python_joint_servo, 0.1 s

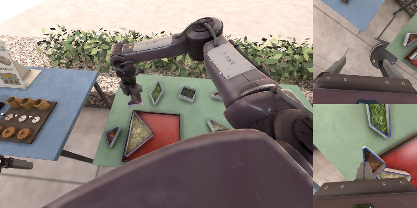R joints 91 17 -111 76 -71 6 28, 533 -80 104, 0 0 -100, -85 -53 0, 3. L joints 4 122 -16 130 -61 18 129, 328 394 233, 0 0 -100, 0 -100 0, 110. Torso joints 781. Base. Head -25 58. Camera 116 -28 678, 48 -23 -85, -42 -91 0
right.servo_j([1.591, 0.293, -1.931, 1.322, -1.232, 0.102, 0.481])
right.gripper.move(0.003)
left.servo_j([0.077, 2.137, -0.277, 2.263, -1.064, 0.320, 2.243])
left.gripper.move(0.110)
torso.move(0.781)
base.move(0.000, 0.000, 0.000)
head.move(-0.436, 1.011)

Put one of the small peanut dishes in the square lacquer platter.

right.servo_j([1.579, 0.337, -1.902, 1.386, -1.252, 0.066, 0.654])
right.gripper.move(0.000)
left.servo_j([0.077, 2.137, -0.277, 2.263, -1.063, 0.318, 2.243])
head.move(-0.434, 1.011)
